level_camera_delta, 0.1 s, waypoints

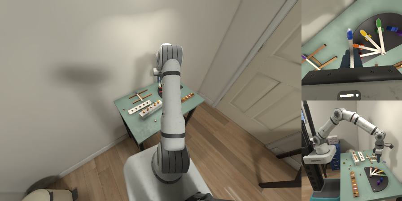R 78 604 758, 0 100 -1, 100 0 9, 9. Camera 706, 0 76 65, 100 0 0

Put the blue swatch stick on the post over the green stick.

R538500512500508499491
